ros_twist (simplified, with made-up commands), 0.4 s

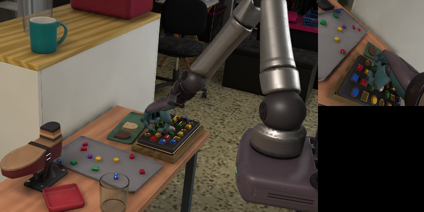R 426 -237 837, -2 0 -100, 96 -26 -2, 7, tips 18 31 107, 18 63 108, 6 43 73, -10 40 65, -21 39 58. Camera 209 1179 1584, 14 -90 -41, -98 -18 8

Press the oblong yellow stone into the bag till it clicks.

twist: {linear: {x: -0.008, y: 0.003, z: -0.044}, angular: {x: 0.00, y: -0.01, z: 0.00}}
gripper: {position: 0.007}
thumb: {thumb_x: 0.000, thumb_y: 0.000, thumb_z: 0.000}
index: {index_x: 0.000, index_y: 0.000, index_z: 0.000}
middle: {middle_x: 0.000, middle_y: 0.000, middle_z: 0.000}
ring: {ring_x: 0.000, ring_y: 0.000, ring_z: 0.003}
little: {little_x: 0.000, little_y: 0.000, little_z: 0.000}
